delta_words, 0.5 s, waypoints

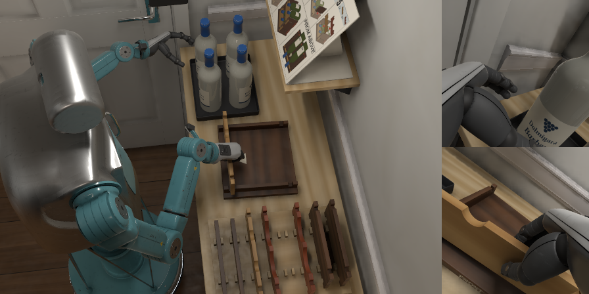R 24 1587 788, 3 98 18, 99 -6 14, 7, tips 14 36 124, 23 59 125, 6 57 125. L -123 1549 1177, 88 41 -26, -28 0 -96, 87, tips 15 4 124, 21 -98 126, 4 -98 125. Base. Camera 1671, 0 89 46, 100 0 0

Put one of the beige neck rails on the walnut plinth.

R down 5 away 2 tipaway 0 close 7t501515494i499493497m500492496 L right 0 open 1t500500501i500500500m500501500 B500500500
